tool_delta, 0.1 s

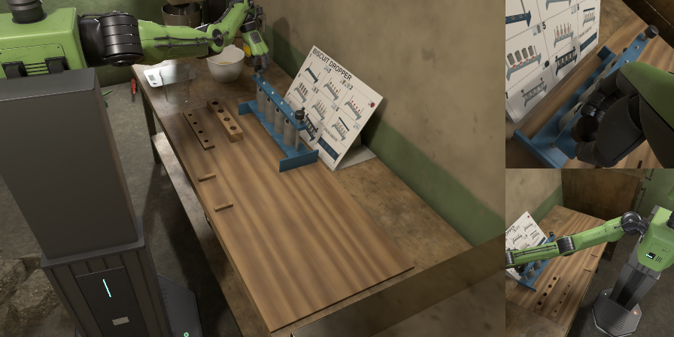R 23 743 1410, -7 99 14, 57 15 -81, 30, tips 13 25 124, 24 71 125, 6 69 124, -10 41 58. Base. Camera 969, 0 66 75, 100 0 0

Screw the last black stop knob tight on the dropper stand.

R501501500496485457505t500497500i500503500m500503500r500501500 B500500500
